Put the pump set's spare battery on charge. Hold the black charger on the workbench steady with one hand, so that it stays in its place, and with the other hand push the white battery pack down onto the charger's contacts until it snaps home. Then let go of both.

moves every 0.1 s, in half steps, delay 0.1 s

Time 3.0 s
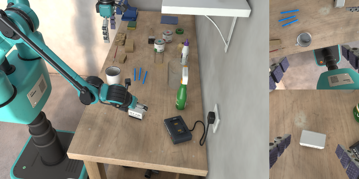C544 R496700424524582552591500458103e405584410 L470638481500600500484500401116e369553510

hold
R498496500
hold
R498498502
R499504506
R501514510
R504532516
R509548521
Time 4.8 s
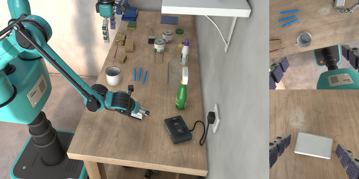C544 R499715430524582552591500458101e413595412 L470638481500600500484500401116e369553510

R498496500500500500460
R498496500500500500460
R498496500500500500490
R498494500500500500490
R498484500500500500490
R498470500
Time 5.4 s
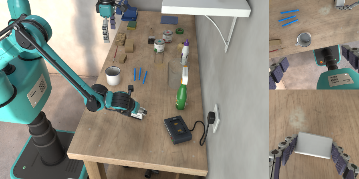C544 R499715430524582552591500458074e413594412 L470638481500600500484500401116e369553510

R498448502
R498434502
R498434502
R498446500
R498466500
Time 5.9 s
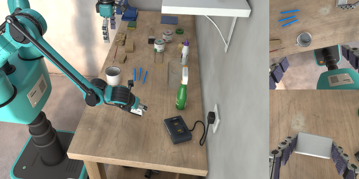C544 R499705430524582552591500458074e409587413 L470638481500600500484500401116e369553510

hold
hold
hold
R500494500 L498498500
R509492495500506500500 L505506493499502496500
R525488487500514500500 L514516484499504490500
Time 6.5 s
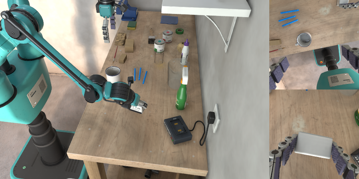C544 R499702430524582552591500458074e408586413 L470638481500600500484500401116e369553510

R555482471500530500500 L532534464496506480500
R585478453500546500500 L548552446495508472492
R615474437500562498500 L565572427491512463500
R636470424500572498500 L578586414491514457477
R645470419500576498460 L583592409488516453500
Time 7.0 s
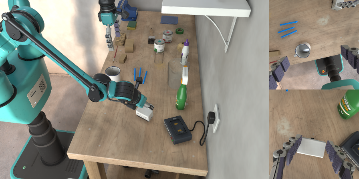C544 R514699422536582544577501436064e410589412 L479648471516599497479500402104e374554507

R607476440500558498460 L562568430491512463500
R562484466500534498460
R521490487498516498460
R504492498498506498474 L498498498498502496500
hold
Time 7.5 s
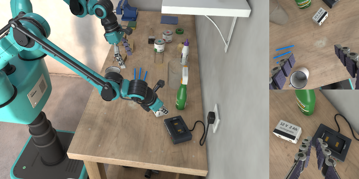C544 R531696413548582531554501416008e412592412 L488659461534594491473501404093e378556504

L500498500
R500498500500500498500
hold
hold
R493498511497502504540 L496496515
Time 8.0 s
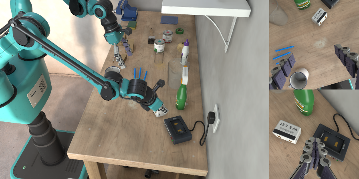C544 R531696413549582531554500416000e412592412 L488659461534594490472500404093e379556504

R489502524493506511540 L492496531
R483506542488512520540 L488498562
R475510560485516524540 L483498593
R472512568483518528540 L477496624
R471514572484520530540 L474496644
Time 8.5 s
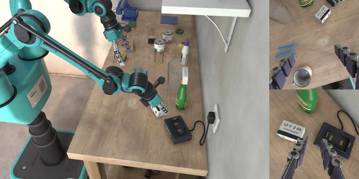C544 R528698420541588523548500413045e412591418 L487659471534594490472500404093e375554508

R475520576484520532540 L474496646
R481526575486518530522 L476498632
R490528562491512521500 L481498601
R498524545 L487498570
R501514524 L491496537
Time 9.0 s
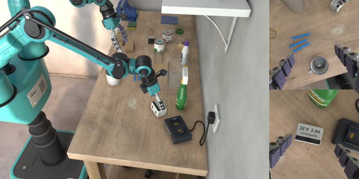C544 R525703434526596510538500407098e415595427 L483659497534594489472499404093e368553514

L494496517
R498500502500500502500
hold
hold
hold
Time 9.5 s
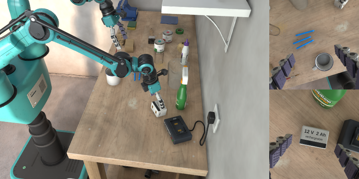C544 R525705436524597510537500407098e416597428 L482659500534594490472500404093e367552514

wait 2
L496494499
L496494497
R498496498
hold
R498496498
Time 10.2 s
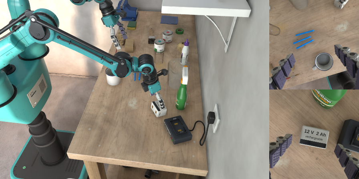C544 R525705436524597510537500407098e416597428 L482659500534594490472500404093e367552514

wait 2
R498504500
R500514500
R504532501
R506546503 L498496500
R508556503
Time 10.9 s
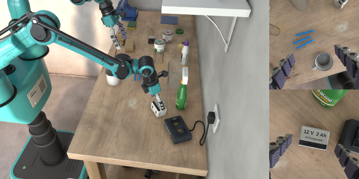C544 R526709436524597510537500407098e418600428 L482659500534594490472500404093e367552514

R508558503
R506548503
R504536503
R500520502
hold
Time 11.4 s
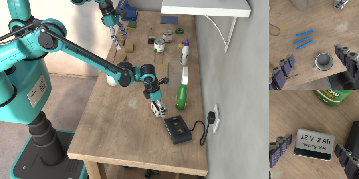C544 R527719437524597510537500407098e421607429 L482659500534594490472500404093e367552514

hold
R498498498500500500460
R498496498500500500460
R500496500500500500460
R500496500500500498460
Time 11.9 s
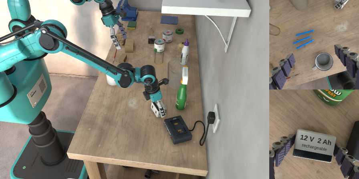C544 R527719437524597510537500407076e421607429 L482659500534594490472500404093e367552514

R498498500500500498490
R498496500500500498490
R498496500500500500490
R498490500
R498480500
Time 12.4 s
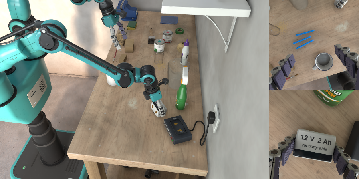C544 R527719437524597510537500407075e421607429 L482659500534594490472500404093e367552514

R498464498
R496450499
R496450499
R498458498
hold
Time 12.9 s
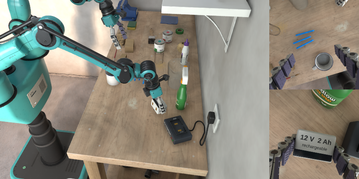C544 R527712437524597510537500407075e419603429 L482658500534594490472500404093e367552514

hold
R498492500
hold
hold
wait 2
R489496491500492500500
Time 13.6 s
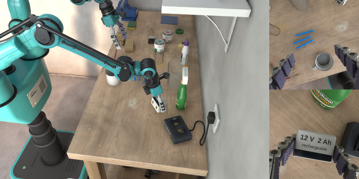C544 R527710437524597510537500407075e419602429 L482659500534594490472500404093e367552514

R477496481500482500500
R455496461500466500500
R436498442500448500500
R416498424500434500500
R405500415500422500500
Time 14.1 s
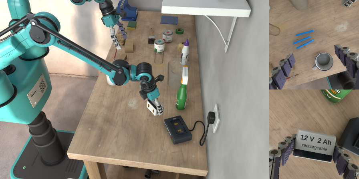C544 R519711429521597515559499420075e416597423 L482659500534594490472500404093e367552514

R398500410500416500500
R396502408500414502500
R395502406500414502500
R398506408500416502500
R409518421500426502500
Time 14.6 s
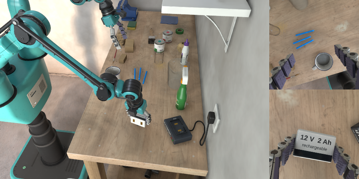C544 R499712411510597524594499466075e411591412 L482659500534594490472500404093e367552514

R427530437500440500500
R453536460500462500500
R475534477
R489522491498492502500
R496510499498496502529
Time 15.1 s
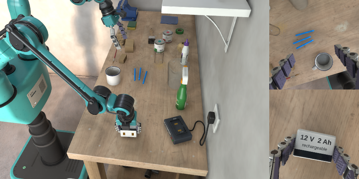C544 R489719402503596526600500492075e412594407 L482659499534594490472500404093e367552514

R498502500
hold
R498498500
hold
hold
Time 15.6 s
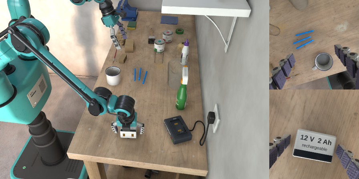C544 R489719402502597526600500493104e412595407 L482659499534594490472500404093e367552514

hold
R498496502492500499500
R499494504480500501500
R499492510460500501500
R500490514442500503500
R500490518428500505500
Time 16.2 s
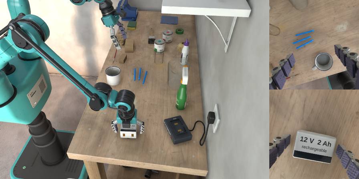C544 R489719403501600509600500493104e412592413 L482658499534594490472500404093e367552514

R501488520420500506500
R501484520416500505500
R501482520414500505500
R501482520416500505500
R501482520420500504500
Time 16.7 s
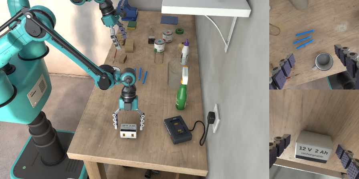C544 R489717407496589455600500493104e415595431 L482659500534594490472500404093e367552514

R500484516434500504500
R500488512450500502500
R497492506470500502500
hold
hold
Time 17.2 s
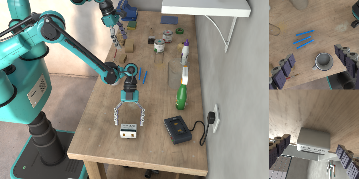C544 R490716409495570429600500493104e419605441 L482659500534594490472500404093e367552514

hold
hold
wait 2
R497504494
R497512488
R498520482
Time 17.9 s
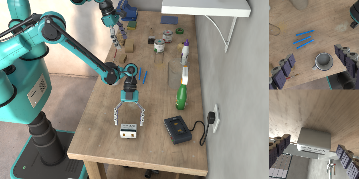C544 R489716408495570428600500493104e419606441 L482659500534594490472500404093e367552514

R498522482
R498516486
hold
hold
R498498498500500500460
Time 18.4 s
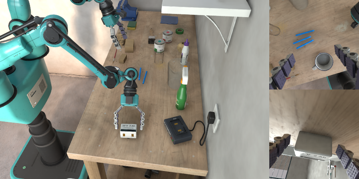C544 R489720406495570428600500493104e420608440 L482659500534594490472500404093e367552514

R498498498500500500460
R498498498500500500460
R498498500500500500460
R498496500500500500490
R498498500500500500490
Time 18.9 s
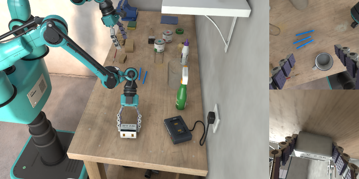C544 R489720406495570428600500493074e420608440 L482659500534594490472500404093e367552514

R498496500500500500490
R498488500
R498478498
R498456498
R498436498
R498420500
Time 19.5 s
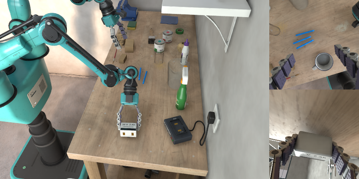C544 R489715406495570429600500493074e419604440 L482659500534594490472500404093e367552514

R498418500
R496432501
R498450498
R498470498
hold
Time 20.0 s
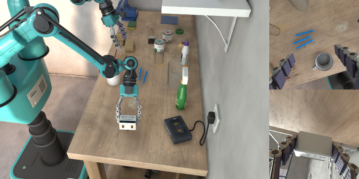C544 R489703406495570429600500493074e414596439 L482659500534594490472500404093e367552514

hold
hold
hold
R506494499508506499500 L497502488500500498500
R516494500518512498500 L499510476497502494500
R536492497533524494500 L503526447497504488500
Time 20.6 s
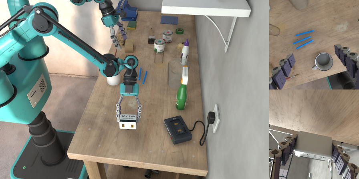C544 R490702406493572431600500490074e414595438 L482659499534593490472500404093e367552514

R554490497549536490500 L510544422496506484494
R568488495561544484500 L517562395493508479500
R576486496566548480500 L523574376491510475484
R580484498567550473500 L527580364490510471500
R580482498567552469500 L531580361488510471488
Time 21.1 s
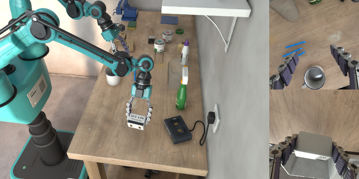C544 R504701406486593467593500462074e417598427 L486672479547587484467500406077e378555509

R582482498564552464500 L539578358488510469500
R582482498561554460500 L547576359486512470486
R584482497559554454500 L559570360486512470500
R586482497556554451500 L570564364486512470486
R586480497552552445500 L584556368486512468500
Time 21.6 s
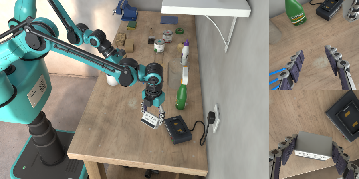C544 R521699405509599509573500431074e416599415 L497687450563573473460500408041e399567494

R586480497547552442500 L595548375484512468485
R586478495543552438500 L606542382484512468500
R586480495538554437500 L611538389484512470485
R584486493534552435500 L609542402487510475500
R578496494528550438500 L602548415489508479492
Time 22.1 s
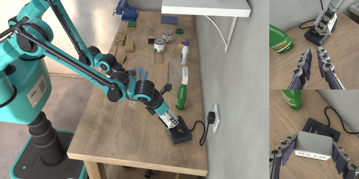C544 R538696404554581525543499410074e414596410 L517697426573556461453500412013e416588481

R556510497520536453500 L590558432
R532518498512524470500 L578564450495502493495
R512516500 L555558471
L532546486
L514526496
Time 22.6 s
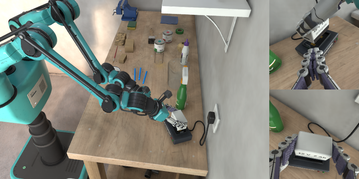C544 R546699403573565521527500404074e416601409 L532709416576550458451500413000e424606475

hold
R498496502
L500498502
hold
hold
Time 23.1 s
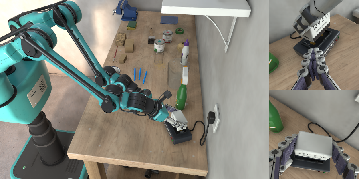C544 R546700403573565521527500404074e416601409 L533711415576550458452500413000e425608475

hold
hold
R499494504 L499496506
R499494506
hold
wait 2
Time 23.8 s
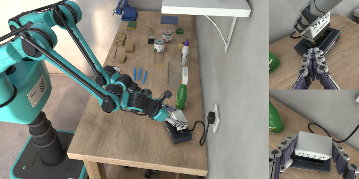C544 R546699404573565521527500404074e416601410 L533711416576550458452500413000e425608475

hold
L498498500
L500504500
L502510500
L500510502
L500508502
L498508502
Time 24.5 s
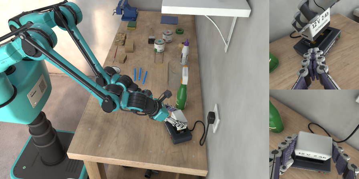C544 R546699404573565521527500404074e416601410 L533712416576549458452500413000e426610475

hold
L498506502
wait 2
R498498500
R500502500500500498500
R500508500 L498504502
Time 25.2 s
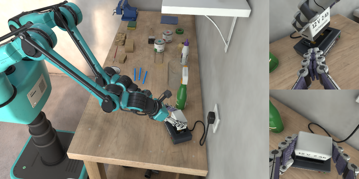C544 R546699404573565521527500404074e416601410 L533712416576549458452500413000e426610475

R500514502
R500518502
R500522502
R500526502
R498528502
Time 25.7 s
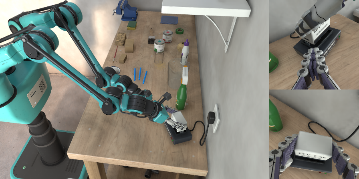C544 R546703404574564521527500404074e418605409 L533712416576549458452500413000e426610475

R498528502
R498526502
R498526502
R500526502 L500506502
hold
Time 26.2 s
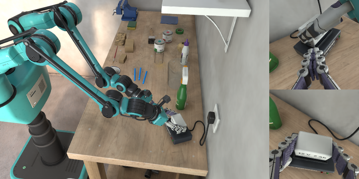C544 R546706404575563520527499404074e419607409 L533712416576549458451500413000e426610475

L502508502
R500526502499498504500
hold
hold
hold
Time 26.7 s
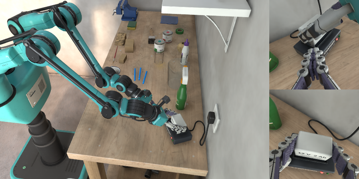C544 R546706404576562521527500404074e419608409 L533712416576549457451500413000e426611475

R500528502
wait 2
R502500500
R500498502
R500496502
R500494502
L502506500
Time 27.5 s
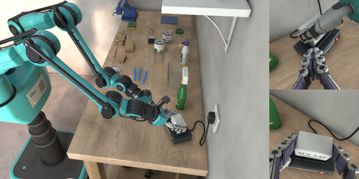C544 R546706404576562521527500404074e419607409 L533712416576549457451500413000e426610475

L502504500
hold
L500504502
hold
hold
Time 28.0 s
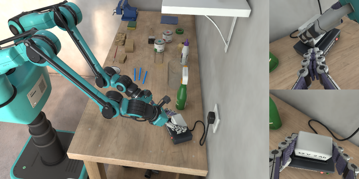C544 R547706404575562521527500404074e419607409 L533712416576549458452500412000e426610475

R498496502500500500500
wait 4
L500504502
hold
hold
R498496502500500500521
hold
hold
hold
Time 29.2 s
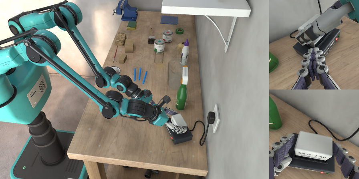C544 R546706404575562522528500404095e419606409 L533712416576549458451500413000e426610475

R498496500 L500502502
R492486499499500504500 L497492504
R481468496 L491480507
R463440493 L478458515
R446414489 L461436523
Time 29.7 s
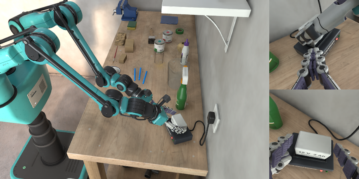C544 R545703403574564521528500404095e417602409 L532711416576550458452500413000e425607475

R433398484 L445426531
R433396484500500500515 L438424534500500500507
R446416487 L440430534
R463440491 L447438531500500500540
R479466497 L459452523500500500540
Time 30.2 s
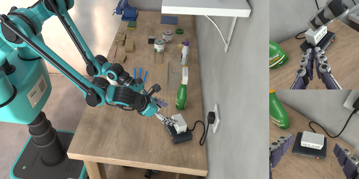C544 R533685400574564521528500404105e406585409 L521697423576550458452500413016e418591479

R490482499 L470464518500500500540
L481478510500500500520
hold
hold
hold
